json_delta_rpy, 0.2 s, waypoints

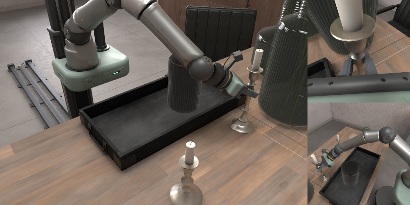R 739 314 150, 37 78 -50, 90 -43 0, 23. Camera 1159 -415 648, -66 49 -57, 60 80 -1

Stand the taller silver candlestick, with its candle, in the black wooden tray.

{"arm": {"position": {"x": 0.5, "y": 0.8, "z": 0.0}, "rotation": {"roll": 0.0, "pitch": -0.1, "yaw": 0.0}, "grip": 0.00}}
